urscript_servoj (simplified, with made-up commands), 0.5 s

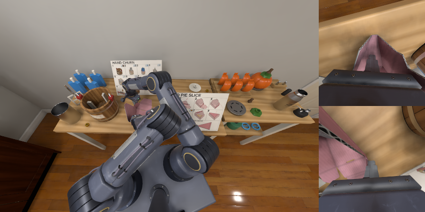R joints -17 75 0 57 -24 56 82, 594 -1 44, 1 0 -100, 77 64 1, 0. L joints -70 85 -46 114 -29 -19 49, 448 1 17, 53 -2 -85, 53 79 31, 0. Torso joints 558. Base. Camera 39 -24 779, 52 -18 -83, -33 -94 0
right: servoj([-0.3021, 1.3162, 0.0068, 0.9953, -0.4153, 0.9741, 1.4368])
right: rq_move(255)
left: servoj([-1.2182, 1.4906, -0.7970, 1.9938, -0.5081, -0.3279, 0.8511])
left: rq_move(255)
set_torso([0.558])
set_base([0.000, 0.000, 0.0000])

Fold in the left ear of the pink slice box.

right: servoj([-0.2738, 1.2208, 0.0385, 1.1897, -0.4029, 0.8980, 1.6582])
left: servoj([-1.2121, 1.4992, -0.7941, 1.9855, -0.5071, -0.3291, 0.8519])
